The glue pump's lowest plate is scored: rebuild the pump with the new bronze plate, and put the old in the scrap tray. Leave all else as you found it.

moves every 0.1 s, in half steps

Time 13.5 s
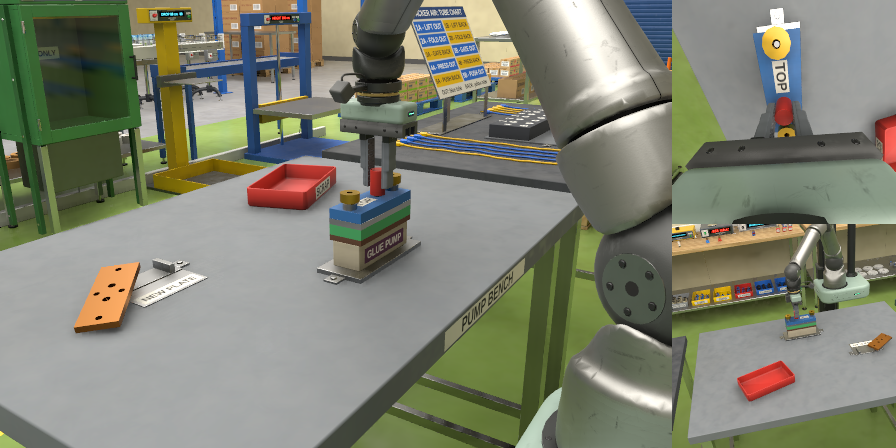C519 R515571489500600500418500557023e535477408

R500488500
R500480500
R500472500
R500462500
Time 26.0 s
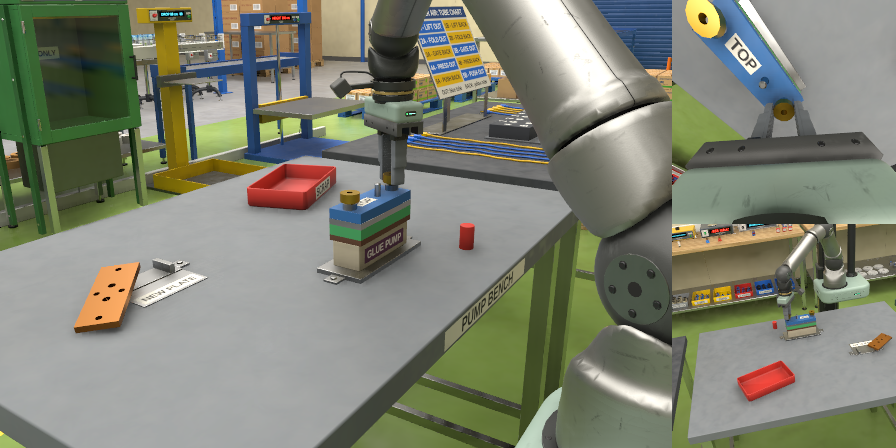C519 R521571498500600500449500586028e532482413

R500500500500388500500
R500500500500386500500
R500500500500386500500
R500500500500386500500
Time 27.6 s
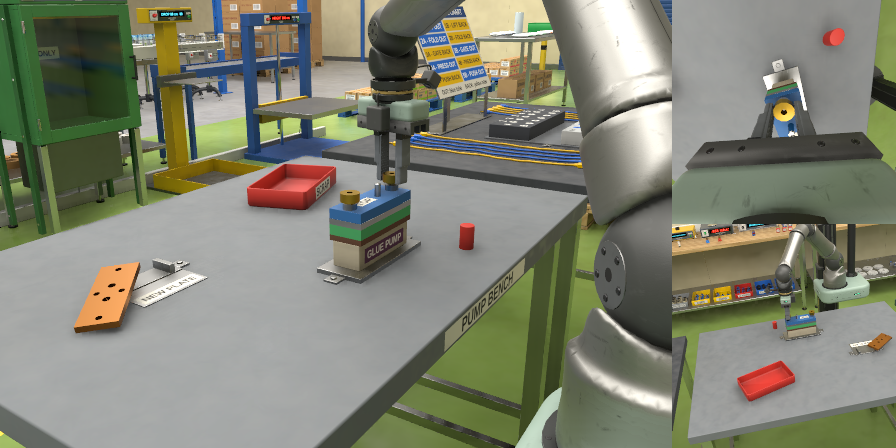C519 R521571498500600500578500438028e557482420

R500500500500396500500
R500500500500434500500
hold
hold
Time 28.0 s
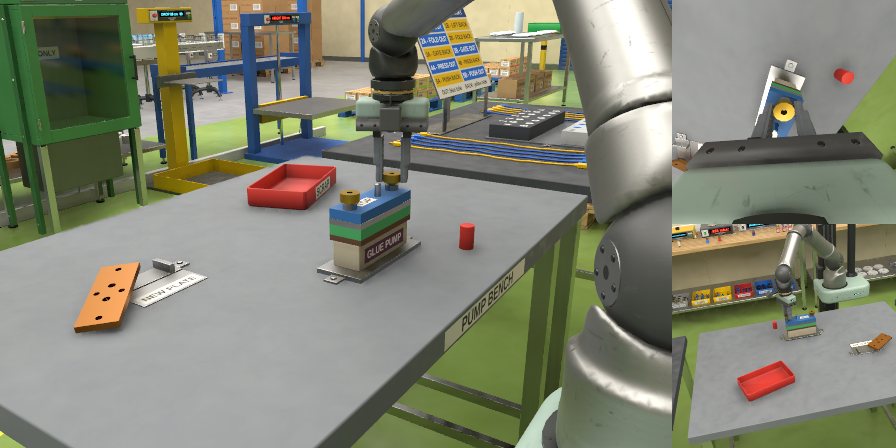C519 R521571498500600500599500483028e560483422

R500500500500500500500
R500500500500502500510
R500500500500512500509
R500500500500528500500
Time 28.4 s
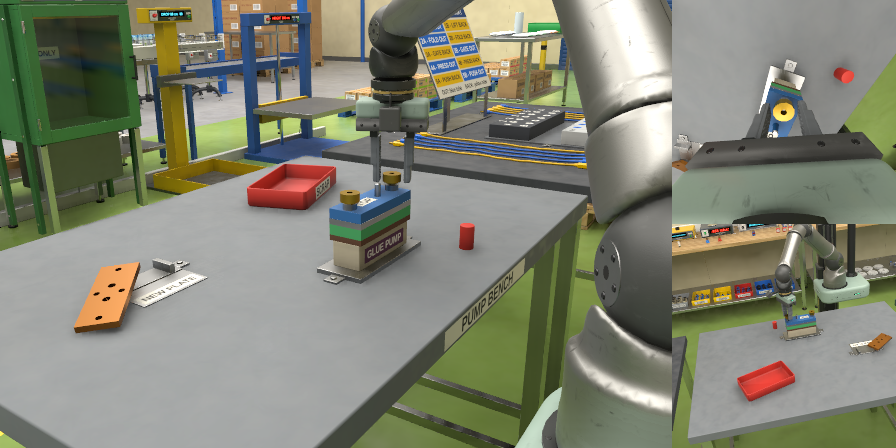C519 R521571498500600500598500479038e560483422

R498500501500564500500
R500500500500596500500
R500500500500610500500
R500500500500614500500
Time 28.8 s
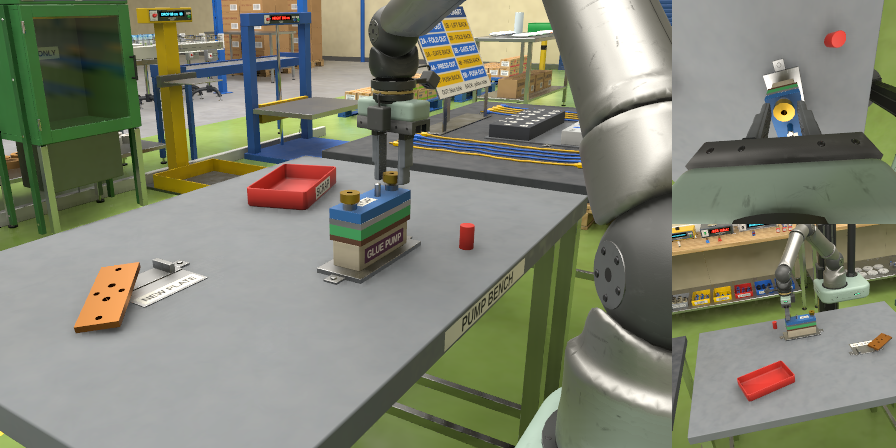C519 R521571498500600500565500424037e555482420

R500500500500614500500
R500500500499612498500
R500500500499612498500
R500500500500614500500
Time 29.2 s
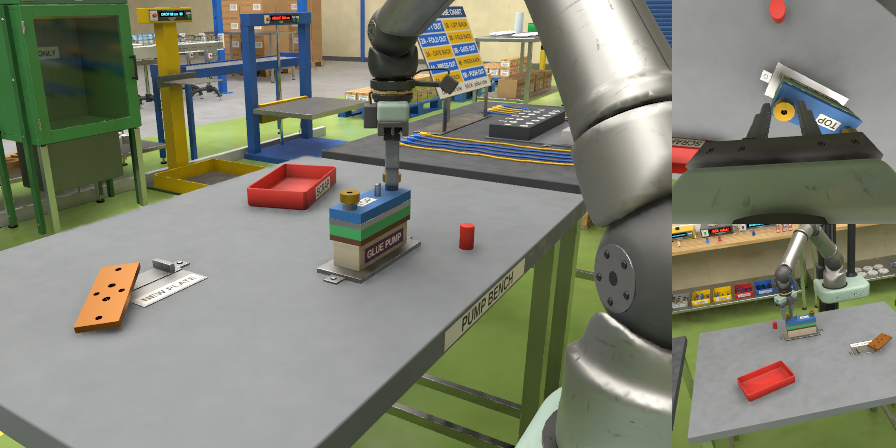C519 R521571498500600500484500401037e549481418

R502500499500614500500
R500500500500612500500
R498500501500612500500
R500500500500614500500
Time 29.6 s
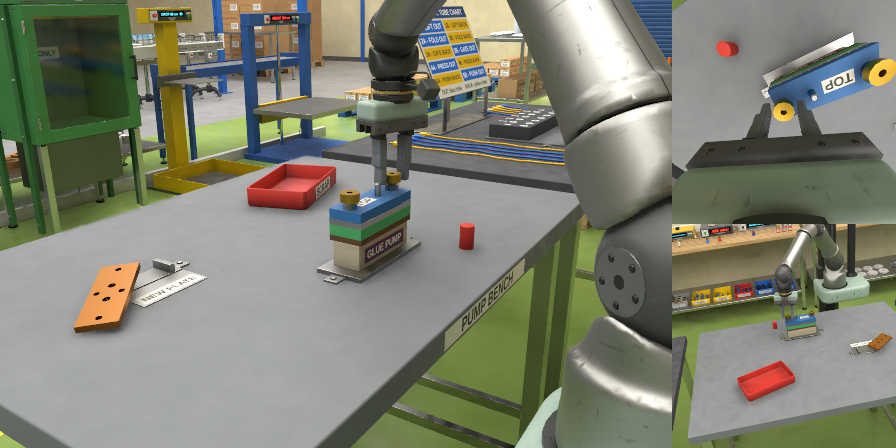C519 R521571498500600500414500449037e543481416

R500500500500614500500
R500500500500614500500
R500500500500612500500
R500500500500612500500
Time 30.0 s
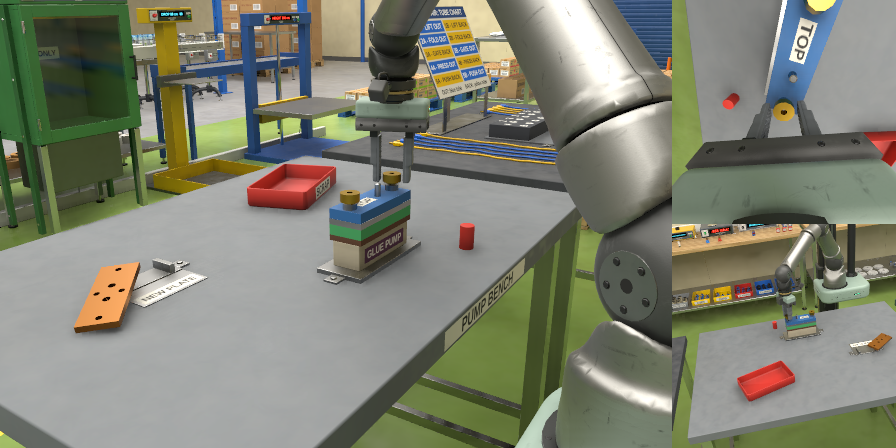C519 R521571498500600500406500533037e537481414

R500500500500614500500e479504495
R502500499500614500500
R502500499500612500500
R500502500500612500500
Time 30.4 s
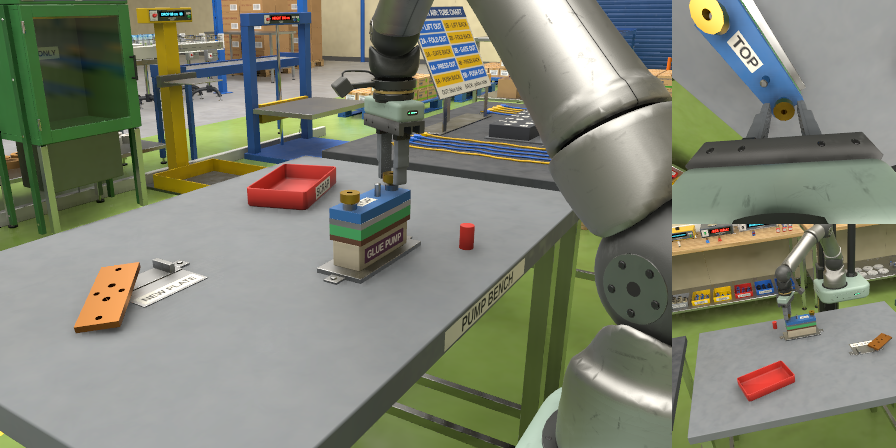C519 R521571498500600500465500594037e531482413

R500500500500614500500
R500500500500614500500
R500500500500612500500
R500500500500602500463
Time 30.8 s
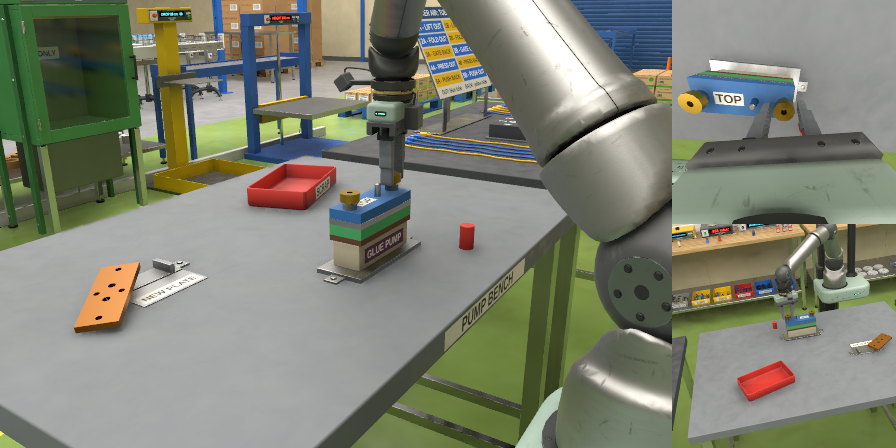C519 R521571498500600500550500587037e525485412

R500500500
R500502500500494500500
R500500500500440500500
R500500500500402500500
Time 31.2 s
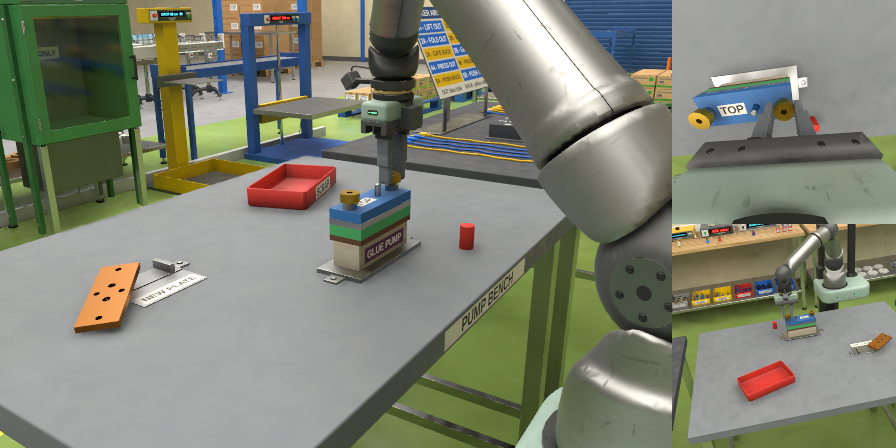C519 R521571498500600500552500585028e525485412

R500500500500390500500
R500500500500388500500
R500500500500386500500
R500500500500386500500
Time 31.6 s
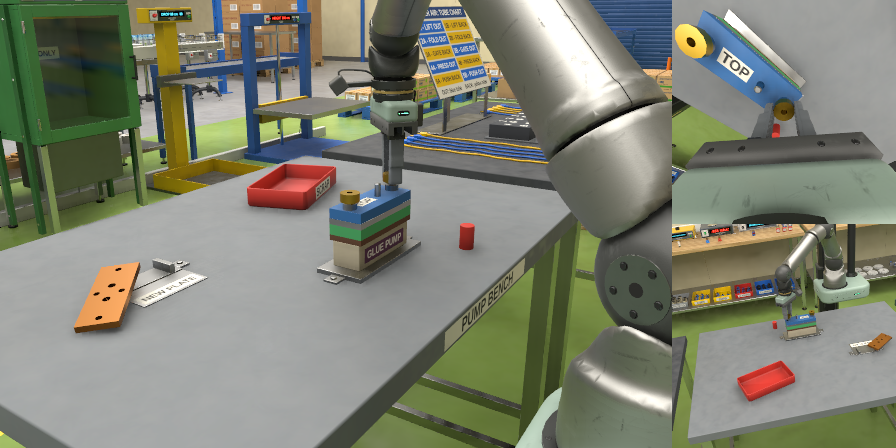C519 R521571498500600500469500595028e531483413

R500500500500386500500
R500502500500386500500
R500502500500386500500
R500502500500388500500
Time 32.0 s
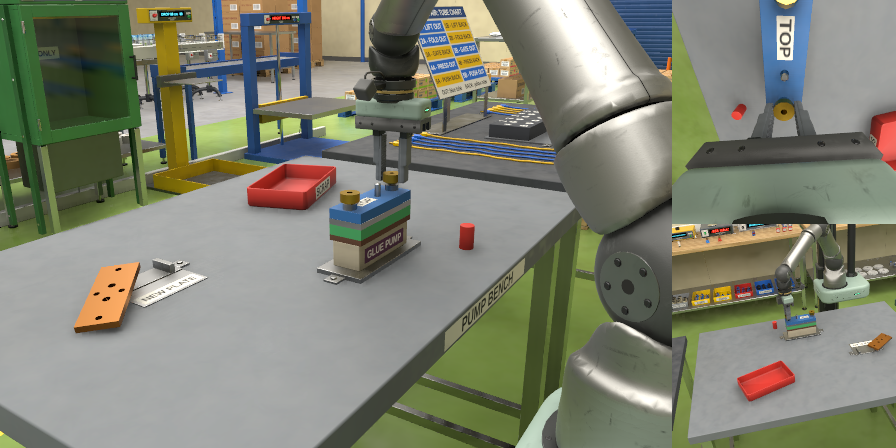C519 R521571498500600500407500537028e537481414

R500502500500388500500
R500502500500386500500
R500502500500386500500
R500500500500386500500
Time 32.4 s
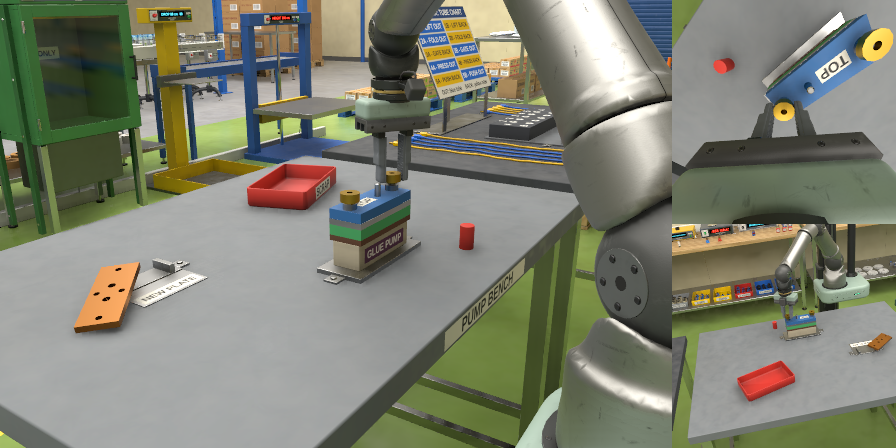C519 R521571498500600500412500452028e543481416

R500500500500386500500
R500500500500388500500
R500500500500388500500
R500500500500386500500
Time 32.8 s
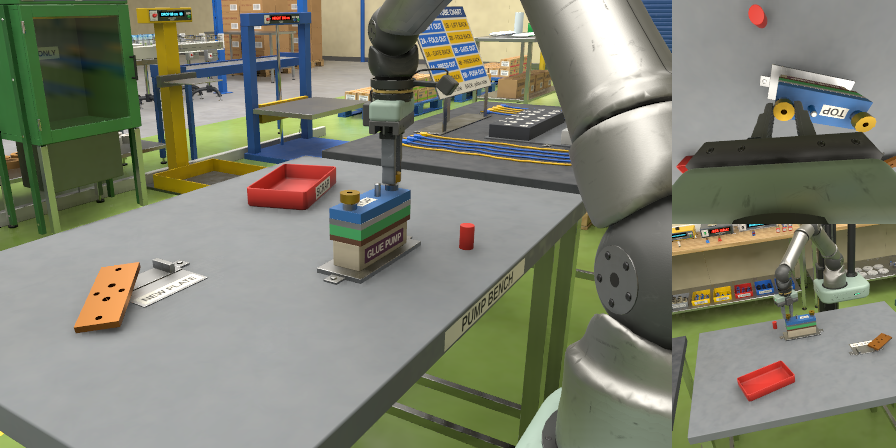C519 R521571498500600500480500402028e549481418

R500500500500386500500
R500500500500386500500
R500500500500386500500
R500500500500388500500
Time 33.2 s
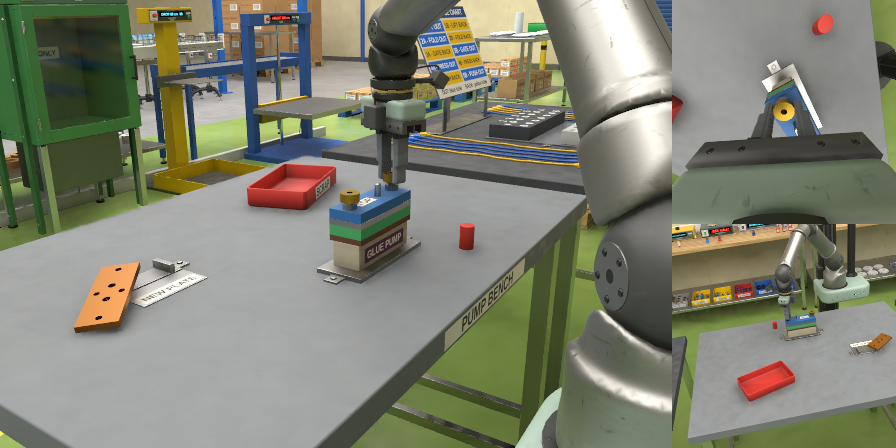C519 R521571498500600500563500422028e555482420

R500502500500388500500
R500502500500394500500
R500502500500434500500
hold
